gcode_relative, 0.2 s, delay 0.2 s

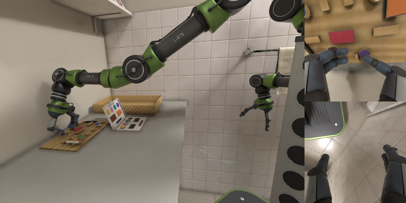R 175 -226 738, 31 0 -95, 95 0 31, 126, tips 0 -75 146, 12 74 147, -12 74 147. L 547 692 825, 7 -12 -99, -50 86 -14, 29, tips 0 23 129, 12 -23 131, -12 -22 131. Base. Camera -248 741 1130, 81 -52 -26, -56 -83 -5

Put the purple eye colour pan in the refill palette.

T2 G91 G1 X-1.7 Y2.0 Z-0.2 A0.0 B0.0 C0.0 S29.0
